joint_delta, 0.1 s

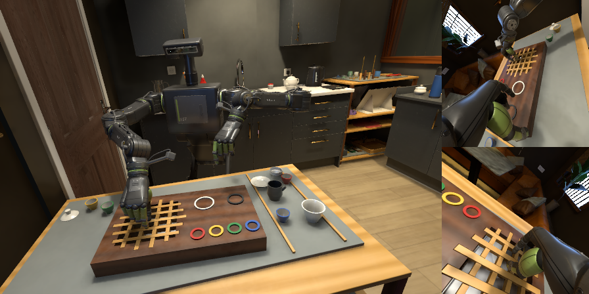R joints 87 10 -93 57 64 -55 43, 676 -14 91, 3 0 -100, 97 22 3, 9, tips 15 30 125, 15 62 126, 6 45 65, -10 42 58, -22 41 53. L joints 91 68 -79 126 80 -65 28, 426 202 182, 0 0 -100, -84 55 0, 50, tips 15 -3 124, 15 -91 125, 6 -43 74, -10 -40 66, -21 -39 60. Torso joints 347. Base. Camera 1158 303 536, -91 -14 -39, -12 99 -7

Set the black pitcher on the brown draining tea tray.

R532548515587522462495499t500501499i500500500m500501505r500499506l500499504 L476566506460556528373499i500500500m500500500r500499499l500500500 T499 B500500500
